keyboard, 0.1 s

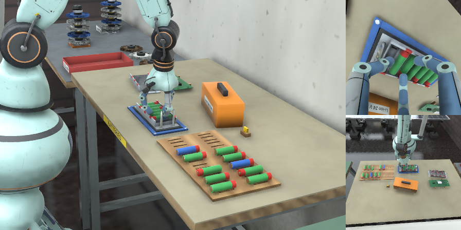R -25 588 1416, -5 99 15, -42 -16 89, 41, tips 0 -29 147, 28 16 145, -21 12 146. Base. Camera 629, 1 39 92, 100 -2 0

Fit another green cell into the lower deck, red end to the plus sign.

> a1 r7 w1 z3 index -3 -1 1
